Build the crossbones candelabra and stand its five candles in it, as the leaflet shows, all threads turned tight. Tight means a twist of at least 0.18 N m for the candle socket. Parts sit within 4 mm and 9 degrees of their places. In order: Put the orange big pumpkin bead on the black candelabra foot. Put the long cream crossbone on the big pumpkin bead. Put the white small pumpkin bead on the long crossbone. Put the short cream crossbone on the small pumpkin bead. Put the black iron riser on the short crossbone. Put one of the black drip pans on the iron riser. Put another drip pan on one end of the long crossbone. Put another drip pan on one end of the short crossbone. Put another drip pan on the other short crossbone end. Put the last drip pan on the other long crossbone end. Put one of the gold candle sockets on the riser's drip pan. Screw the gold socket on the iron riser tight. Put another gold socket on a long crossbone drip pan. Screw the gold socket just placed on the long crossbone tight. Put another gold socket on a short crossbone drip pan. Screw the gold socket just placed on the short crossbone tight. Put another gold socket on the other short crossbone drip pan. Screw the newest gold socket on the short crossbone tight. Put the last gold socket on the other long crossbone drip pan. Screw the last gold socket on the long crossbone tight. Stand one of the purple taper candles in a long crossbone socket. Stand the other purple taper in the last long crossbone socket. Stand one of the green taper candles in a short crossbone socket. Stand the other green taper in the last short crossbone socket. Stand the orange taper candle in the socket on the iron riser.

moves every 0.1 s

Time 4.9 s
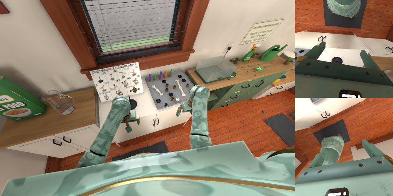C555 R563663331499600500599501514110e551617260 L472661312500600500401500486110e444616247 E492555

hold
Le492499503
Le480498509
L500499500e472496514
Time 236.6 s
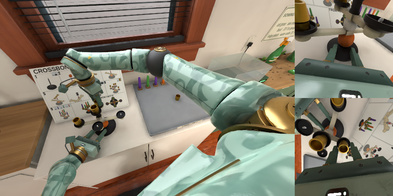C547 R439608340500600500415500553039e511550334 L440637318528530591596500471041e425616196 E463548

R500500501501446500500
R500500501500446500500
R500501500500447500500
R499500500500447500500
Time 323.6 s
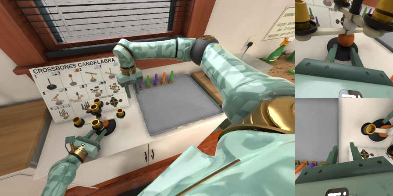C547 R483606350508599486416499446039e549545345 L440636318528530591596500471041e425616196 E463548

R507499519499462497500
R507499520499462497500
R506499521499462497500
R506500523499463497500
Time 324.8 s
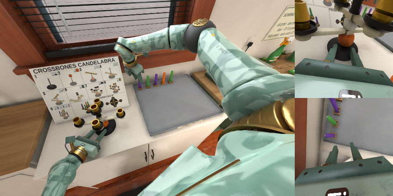C547 R489606383521595521571500429039e542534344 L440636318528530591596500471041e425616196 E463548

R498502528503463498500
R498502528503463499500
R497501526503464499500
R498501523503468500500
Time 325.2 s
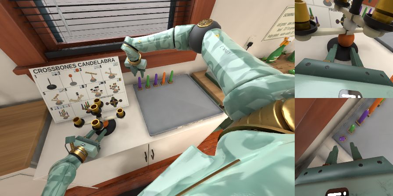C547 R489606393510594532596500471039e546535345 L440636318528530591596500471041e425616196 E463548

R498501519503474500500
R498502515502480500500
R498505510501486500500
R500508505501493500500
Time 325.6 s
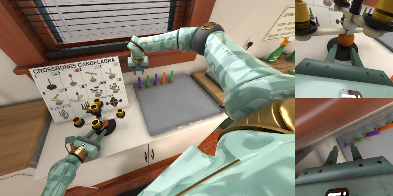C547 R488607401497593536599500510039e549537345 L440636318528530591596500471041e425616196 E463548

R500509502
R499507501
R499504501
R500502500500500500500
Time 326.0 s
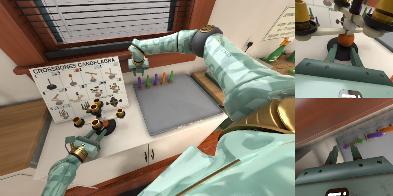C547 R488610402496593537599500512039e549539345 L440636318528530591596500471041e425616196 E463548

hold
hold
hold
hold
R500510501
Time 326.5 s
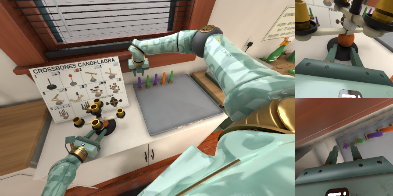C547 R488611401496593537599500512039e549539345 L440636318528530591596500471041e425616196 E463548

R501521501
R501527502
R500527501
R500523500
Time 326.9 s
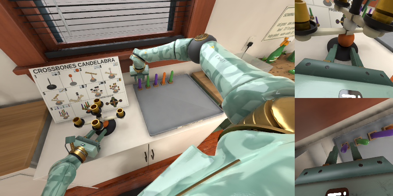C547 R488622402496593537599500512039e547545345 L440636318528530591596500471041e425616196 E463548

R500517500
R500511500
R500507500
R499503501
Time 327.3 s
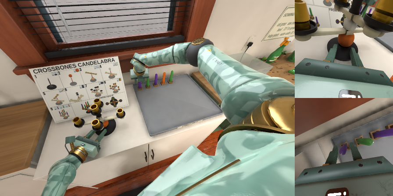C547 R488626402496593537599500512039e547548345 L440636318528530591596500471041e425616196 E463548

hold
hold
hold
R500500500500500500474
hold
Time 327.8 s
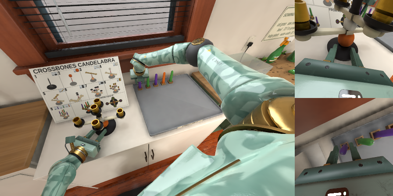C547 R488626402496593537599500512020e546548345 L440636318528530591596500471041e425616196 E463548

hold
hold
R500496501
R500488501
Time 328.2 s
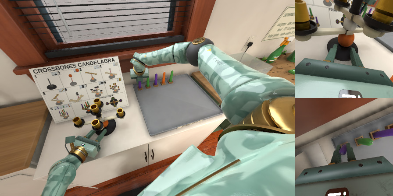C547 R488625402496593537599500512017e547547345 L440636318528530591596500471041e425616196 E463548

R499478499
R497468495
R492465485
R485469471
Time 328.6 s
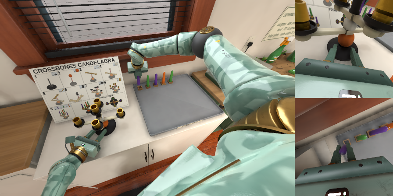C547 R486611397495593537599500512017e549540345 L440636318528530591596500471041e425616196 E463548

R481473462
R480473459499500500500
R480473459
R479474458
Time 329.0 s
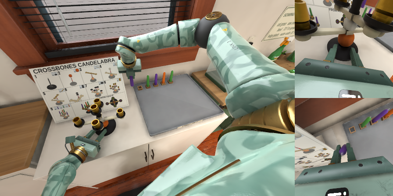C547 R477599379495593537599500512017e548531344 L440636318528530591596500471041e425616196 E463548

R477474458
R476475459
R473477459
R470480460
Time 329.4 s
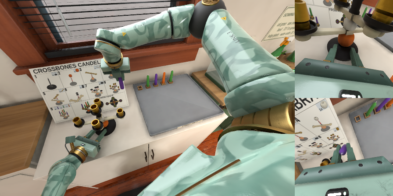C547 R466588361495593537599500512017e541523342 L440636318528530591596500471041e425616196 E463548

R467483461
R464485463
R462488465
R459492467
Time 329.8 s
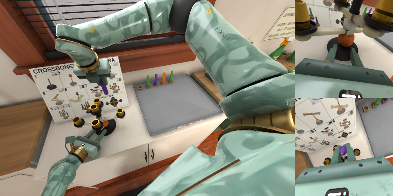C547 R450582345496593537599500512017e524518336 L440636318528530591596500471041e425616196 E463548

R456495470
R455497471e458506478
R455499472
R455503473
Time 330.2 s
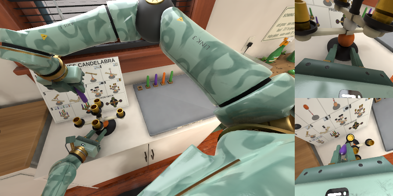C547 R430581332496593537599500511017e505519327 L440637318528530591596500471041e425616196 E463548

R460514476
R470528482
R481532490
R492525497
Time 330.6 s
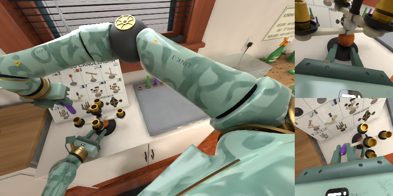C547 R418592325496593537599500512017e491527316 L440637318528530591596500471041e425616196 E463548

R498516500
R500509501
R500505501499500500500
hold
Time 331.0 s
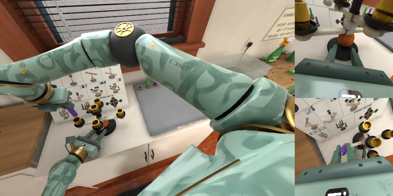C547 R418595325495593537599500512017e491530316 L440637318528530591596500471041e425616196 E463548

hold
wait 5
R500501497
R501503494
R501506493
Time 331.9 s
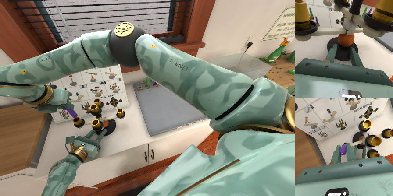C547 R418596323495593537599500512017e490530316 L440637318528530591596500471041e425616196 E463548

R501508495
R500509497
R500510499
R500511500
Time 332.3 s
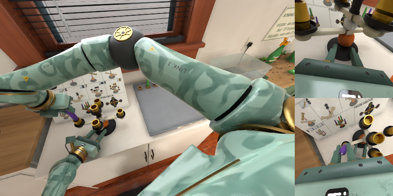C547 R419599322495593537599500512017e490532316 L440637318528530591596500471041e425616196 E463548

R500512500
R500511501
R500509501
R500505501
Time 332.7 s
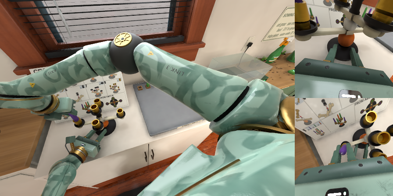C547 R419604322495593537599500512018e490535316 L440637318528530591596500471041e425616196 E463548

R500502501
hold
hold
R500502501500500499521
hold
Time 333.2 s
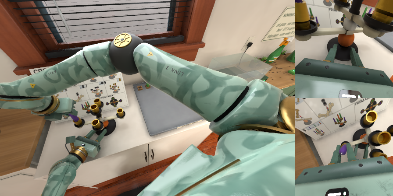C547 R419604321496593537599500512031e489535316 L440637318528530591596500471041e425616196 E463548

hold
hold
R500495501
R500487501
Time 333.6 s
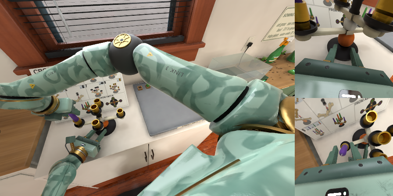C547 R419604321496593537599499512038e489535316 L440637318528530591596500471041e425616196 E463548

R501474503
R505460506
R513455512
R522459521e524475518
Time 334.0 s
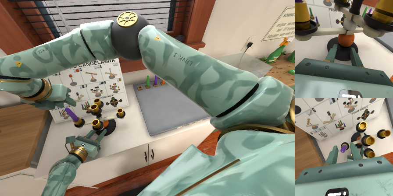C547 R422588324496593537599500512038e494525318 L440637318528530591596500471041e425616196 E463548

R530469530500500500500
R536481536
R540491538
R541498539
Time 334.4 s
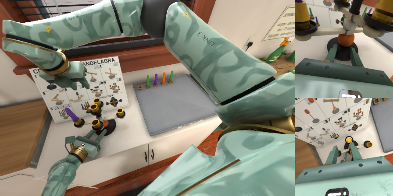C547 R437578338495593537599500512038e510517329 L440636318528530591596500471041e425616196 E463548

R541503539
R540506539
R540510538
R539513537
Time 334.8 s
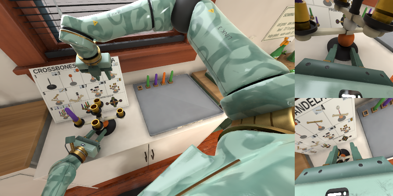C547 R455580354495593537599500512038e529518338 L440636318528530591596500471041e425616196 E463548

R539517537
R538518537
R538519536501500500500
R538519536
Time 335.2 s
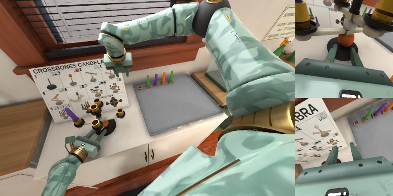C547 R472588370495593537599500512038e545523342 L440636318528530591596500471041e425616196 E463548

R539519536
R539519536
R538519537
R538518537
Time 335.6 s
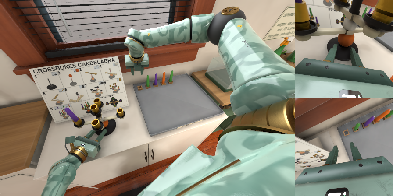C547 R490596385495593537599500512038e559529343 L440636318528530591596500471041e425616196 E463548

R538519536
R538519536
R538519536
R537518535
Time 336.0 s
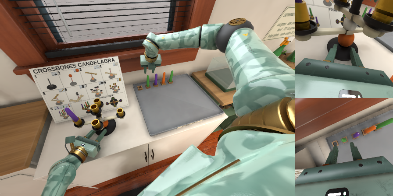C547 R507605401495593537599500512038e567535343 L440636318528530591596500471041e425616196 E463548

R531515529501501499500
R520509519
R510505511
R505503506
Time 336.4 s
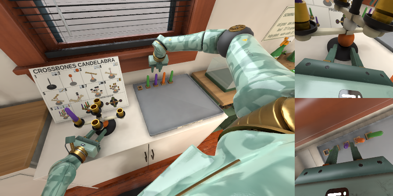C547 R517609410496593537599500512038e570538342 L440636318528530591596500471041e425616196 E463548

R502502503
hold
hold
hold
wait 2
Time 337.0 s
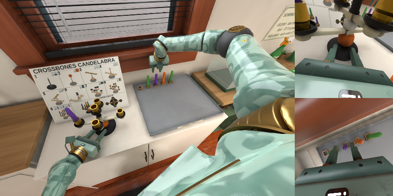C547 R517610411496593537599499512038e570539342 L440636318528530591596500471041e425616196 E463548

R500506500
R500513500
R499520500500500501500
R499524500
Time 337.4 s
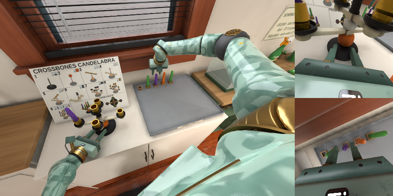C547 R517616410495593537599500512038e569541343 L440636318528530591596500471041e425616196 E463548

R499524500
R500521500
R500516500
R500511500
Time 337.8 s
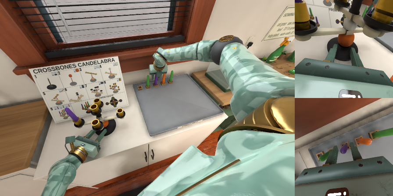C547 R517624410495593538599500512038e567545343 L440636318528530591596500471041e425616196 E463548

R499507500
R499505501
R500503501
hold
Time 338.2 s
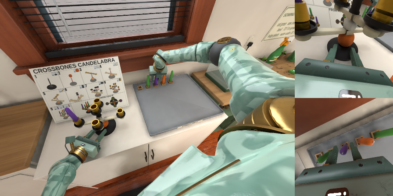C547 R517626410495593538599500512038e567546343 L440636318528530591596500471041e425616196 E463548

hold
hold
R500501500499500500475
hold
hold
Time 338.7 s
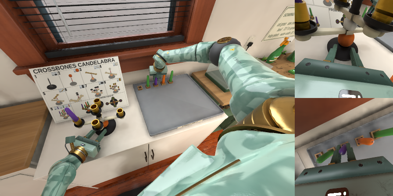C547 R517626410495593537599501512018e567547343 L440636318528530591596500471041e425616196 E463548

hold
R500499501
R500492501500500500495
R499481500
R497468497
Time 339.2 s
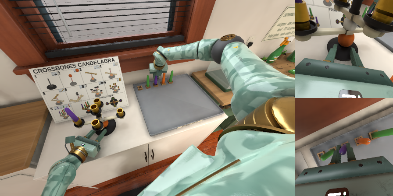C547 R517620410495593537599501512017e568544343 L440636318528530591596500471041e425616196 E463548

R493460491
R485466478
R476477466
R471486459
